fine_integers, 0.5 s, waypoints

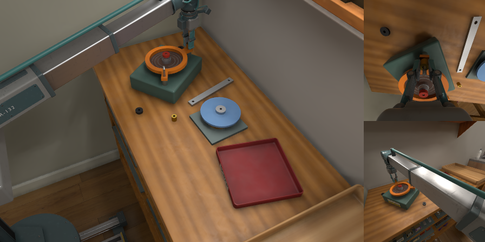R 927 225 141, 0 0 -100, 23 -97 0, 18. Base. Camera 419 -774 916, 28 60 -75, 90 -44 -1
92709,22539,14072,-31207,-3582,3,1776,0,0,0

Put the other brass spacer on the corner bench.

92124,22932,19628,-31190,-3592,-42,91,-10,-2,0
